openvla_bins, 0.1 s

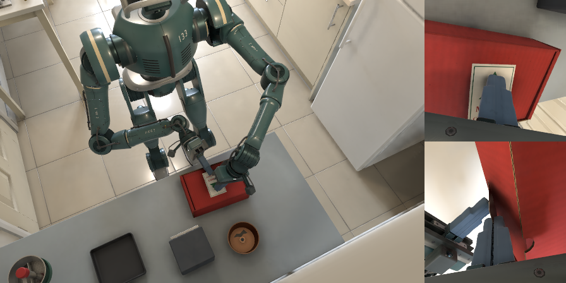R -9 109 1212, 53 83 -17, -10 26 96, 0. L 22 160 1183, -41 55 73, -84 7 -53, 0. Base. Camera 1217, 2 -47 -88

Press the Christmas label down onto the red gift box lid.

128 128 128 128 128 128 8 128 129 130 128 128 128 1 128 128 128
